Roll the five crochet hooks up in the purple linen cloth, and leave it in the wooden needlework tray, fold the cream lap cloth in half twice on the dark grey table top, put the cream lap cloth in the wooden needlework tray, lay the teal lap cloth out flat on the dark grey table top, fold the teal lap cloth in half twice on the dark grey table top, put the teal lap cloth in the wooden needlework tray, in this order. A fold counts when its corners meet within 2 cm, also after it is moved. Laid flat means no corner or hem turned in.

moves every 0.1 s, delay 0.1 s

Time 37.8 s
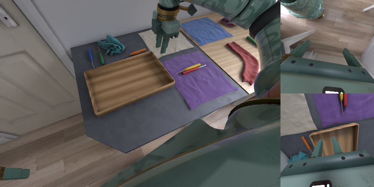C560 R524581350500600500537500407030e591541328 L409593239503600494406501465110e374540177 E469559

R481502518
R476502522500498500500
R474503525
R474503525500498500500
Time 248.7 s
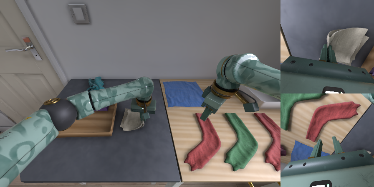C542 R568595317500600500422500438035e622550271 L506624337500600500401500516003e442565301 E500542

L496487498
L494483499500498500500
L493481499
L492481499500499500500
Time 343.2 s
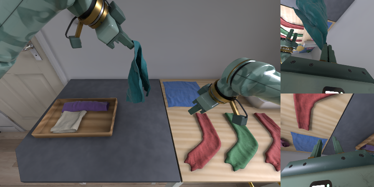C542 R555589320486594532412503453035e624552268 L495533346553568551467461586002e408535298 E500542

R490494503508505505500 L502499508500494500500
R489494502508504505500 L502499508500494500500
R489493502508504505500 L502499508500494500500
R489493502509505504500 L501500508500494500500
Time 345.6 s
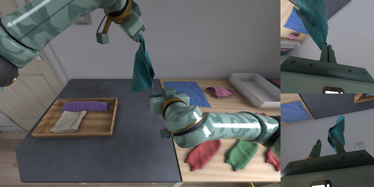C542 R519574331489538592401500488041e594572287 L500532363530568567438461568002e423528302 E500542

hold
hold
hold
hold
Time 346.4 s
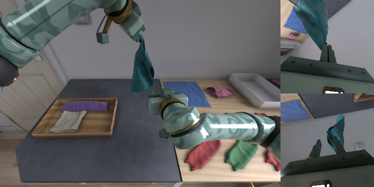C542 R518574331489538592401500488041e593573287 L500532363530568567438461568002e423528302 E500542

hold
hold
hold
hold
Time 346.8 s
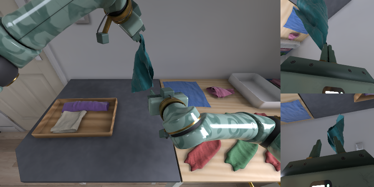C542 R518574331489538592401500488041e593573287 L500532363530568567438461568002e423528302 E500542

hold
hold
hold
hold
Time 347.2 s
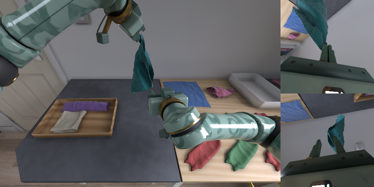C542 R518574331489538592401500488041e593573287 L500532363530568567438461568002e423528302 E500542

hold
hold
hold
hold
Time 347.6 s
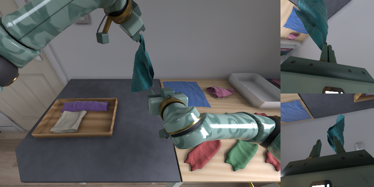C542 R518574331489538592401500488041e593573287 L500532363530568567438461568002e423528302 E500542

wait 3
R500500500
R499500503
R499501507
R499502510e502493502
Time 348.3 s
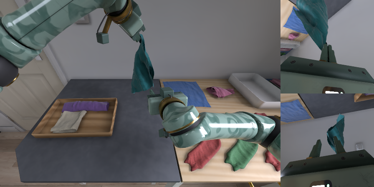C542 R518574332489538592401500488041e593572287 L500532363530568567438461568002e423528302 E500542

R499503512500500500497e503493502
R498503513e502494502
R498504513e501496502
R498504514e501496502
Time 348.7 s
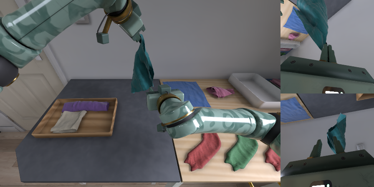C542 R517576339489538592401500488038e594570288 L500533363530568567438461568002e423528302 E500542

R498503514e500496502
R498503513e500497502
R498504513500500500496e500497502
R499504513
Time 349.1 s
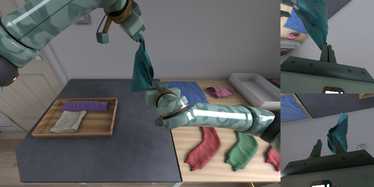C542 R517577344489538592401500488038e594568289 L500532363530568567438461568002e423528302 E500542

R499503513
R498503513
R498503513
R499502510
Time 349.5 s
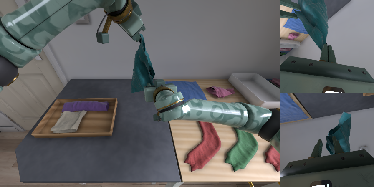C542 R516579350489538592401500488034e593567290 L500532363530568567438461568002e423528302 E500542

R499502507
R499501504
hold
hold
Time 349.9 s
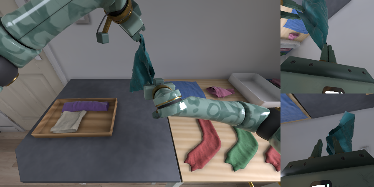C542 R516580353489538592401500488034e592567290 L500532363530568567438461568002e423528302 E500542

hold
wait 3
R500498497501500500484
R500498495501500500466
R501498496500500500500
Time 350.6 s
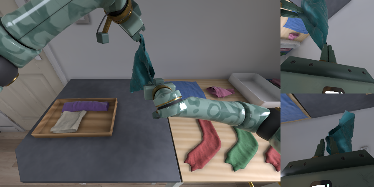C542 R516580353489537592401500488005e592567290 L500532363530568567438461568002e423528302 E500542

hold
hold
hold
hold
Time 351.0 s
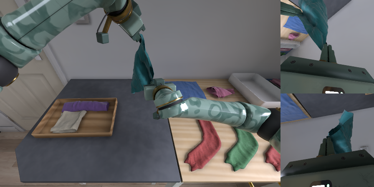C542 R516580352489537592401500488002e593567290 L500532363530568567438461568002e423528302 E500542

hold
hold
hold
hold
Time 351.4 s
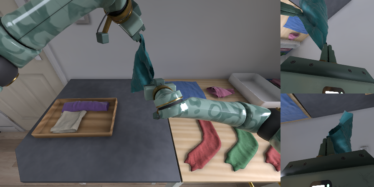C542 R516580352489537592401500488002e592567290 L500532363530568567438461568002e423528302 E500542

R501498500499498498500 L498501500500500501500
R502496501498497494500 L496502500500501503500
R504494502497496491500e505483503 L495503499499502504500
R505492503497494489500 L493504499499503505500
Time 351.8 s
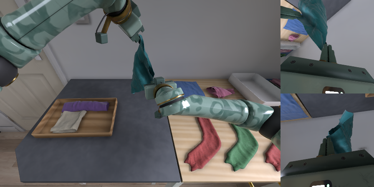C542 R517579353488540591401505485002e593566290 L499533363529569566440459569002e422528302 E500542

R506492502497493488500 L492505499499503506500
R505492502496494488500 L492506499499503506500
R505492503496494488500 L492505500499503506500
R506492503496494488500 L492504500499503506500
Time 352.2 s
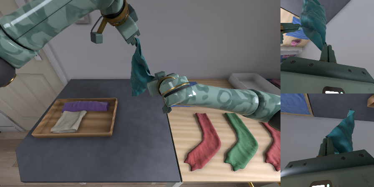C542 R519576354487547587406521475002e596558291 L495536363526573564447455572002e421528302 E500542

R506492503496494488500 L492504499499503506500
R506491503496494488500 L492505499499503506500
R506491503496493488500 L492505499499503506500
R506492503496493488500 L492505499498503506500
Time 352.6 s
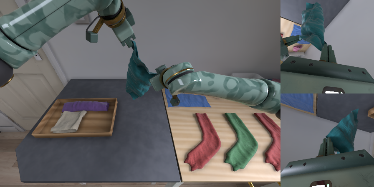C542 R522572356488555582415537463002e598549292 L491538363521576562455452575002e420528301 E500542

R506492502496494488500 L493505499498504506500
R506491503497494488500 L493505500499503506500
R505492503497493488500 L492505500499503506500
R505492502496493488500 L492505499499503506500
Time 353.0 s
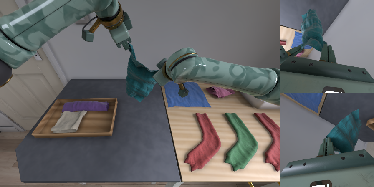C542 R524569357490561579425548454002e598545292 L489541364518579559463450578002e420528301 E500542

R504491502495493489500 L493505499499504506500
R502491502495492490500e498484501 L494505499499504506500
R501490503495491490500 L495506499499504506500
R501490503495491490500 L495506499498503506500
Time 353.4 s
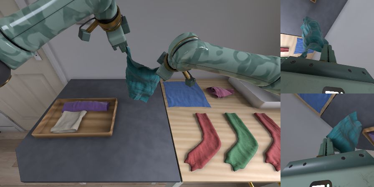C542 R526566358492568573440555442002e597539293 L486543363514581557472448581002e419528301 E500542

R500490502495491490500 L494506500498503505500
R500490502495491490500 L495506500499504505500
R500490502495491490500 L495507499499504506500
R501491502495492491500 L495506499499504506500
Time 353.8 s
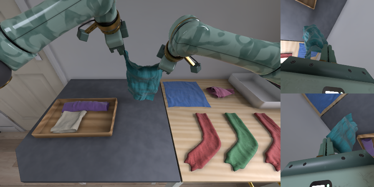C542 R526562360492575566457557430002e595534294 L484546364510583555481448583002e419529301 E500542

R501490502495492491500 L495506499499504505500
R501490502494491490500 L494506499498504505500
R501490502494491490500 L494506499498504506500
R501490502495491490500 L495506499499504506500
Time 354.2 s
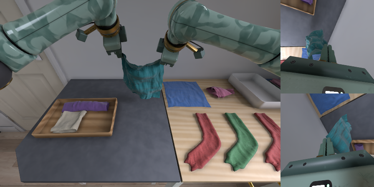C542 R526558361495581558475556421002e591529295 L481549364506585552490448585002e419529301 E500542

R501490502495491491500 L495506499499503505500
R501491502495492491500 L495505500499503505500
R501492501496493492500 L496504500499503504500
R501494501498495494500 L497504499499503503500
